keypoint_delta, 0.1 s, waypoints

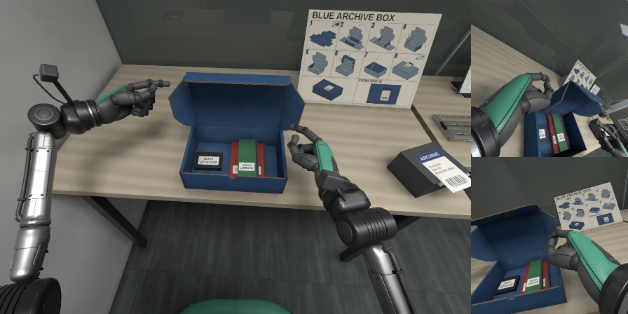R 112 389 320, -65 53 55, 48 -28 83, 0, tips 32 78 95, 29 110 121, 5 40 64, -10 38 59, -22 38 55. L -177 334 430, 98 20 -1, 1 -7 -100, 0, tips 33 -78 94, 29 -110 121, 6 -40 64, -10 -38 59, -22 -37 54. Base. Head 0 45. Camera 1295, 0 78 62, 100 0 0

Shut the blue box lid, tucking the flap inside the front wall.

R563482553463471464467483474t500500500i500500500m500500500r500500499l500500500 L501500501499500499499500499t500500501i500500500m500500500r500500500l501500500 B500499500 E501500
